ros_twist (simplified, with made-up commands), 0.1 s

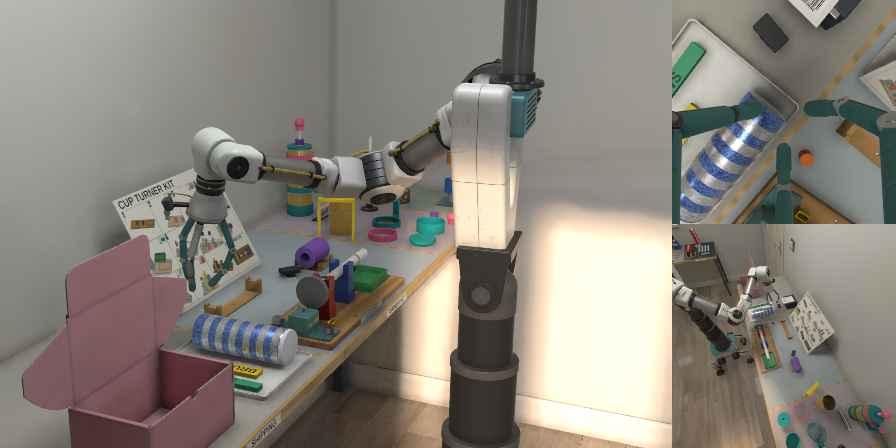R 633 -131 148, 18 -2 -98, 9 -100 4, 45, tips 0 -29 199, 25 14 200, -25 14 199. Base. Camera -260 1599 869, 31 -90 -30, -95 -32 0

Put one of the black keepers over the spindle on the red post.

twist: {linear: {x: 0.118, y: 0.084, z: -0.137}, angular: {x: 0.04, y: 0.43, z: -0.72}}
gripper: {position: 0.045}
thumb: {thumb_x: 0.000, thumb_y: 0.000, thumb_z: 0.000}
index: {index_x: 0.000, index_y: 0.000, index_z: 0.000}
middle: {middle_x: 0.000, middle_y: 0.000, middle_z: 0.000}
cmd_vel: {linear: {x: 0.000, y: 0.000}, angular: {z: 0.00}}
